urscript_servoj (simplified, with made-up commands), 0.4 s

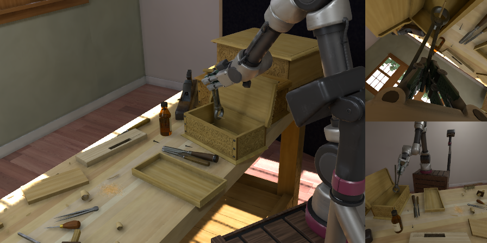R joints -7 13 129 -13 -22 -15, 884 -55 287, 84 18 -51, -40 85 -35, 9. Camera -336 669 831, 80 -40 -44, -46 -89 -4
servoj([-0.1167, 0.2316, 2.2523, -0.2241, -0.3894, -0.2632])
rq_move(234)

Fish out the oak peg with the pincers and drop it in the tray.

servoj([-0.2983, 0.1256, 2.2762, 0.2101, -0.3148, -0.6316])
rq_move(255)
